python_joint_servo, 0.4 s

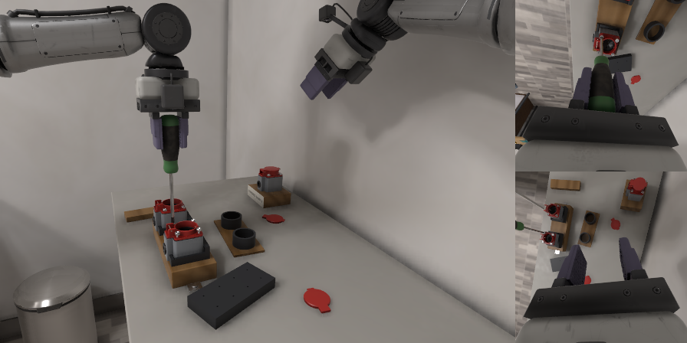R joints -19 37 -16 132 50 -62 -34, 294 -176 346, 29 60 -74, 91 -42 1, 50. L joints -25 13 -50 125 -8 -99 94, 112 44 252, -3 -3 -100, 70 -71 0, 29. Torso joints 691. Base. Camera -353 -271 372, 91 30 -30, 33 -94 4
right.servo_j([-0.336, 0.652, -0.276, 2.302, 0.867, -1.089, -0.593])
right.gripper.move(0.050)
left.servo_j([-0.428, 0.232, -0.868, 2.180, -0.143, -1.727, 1.634])
left.gripper.move(0.029)
torso.move(0.691)
base.move(0.000, 0.000, 0.000)

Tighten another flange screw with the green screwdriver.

left.servo_j([-0.141, 0.388, -1.172, 2.166, 0.052, -1.776, 0.999])
left.gripper.move(0.000)
